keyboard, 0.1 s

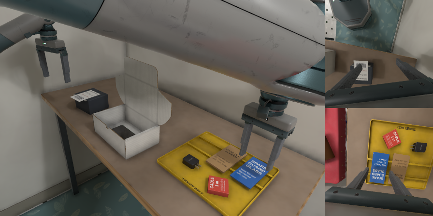R 304 432 522, 0 100 0, -65 0 76, 76. L -470 338 939, 0 100 0, -89 0 46, 128. Base. Camera 502, 2 46 89, 100 -4 0

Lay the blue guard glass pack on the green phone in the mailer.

R> f5 w1
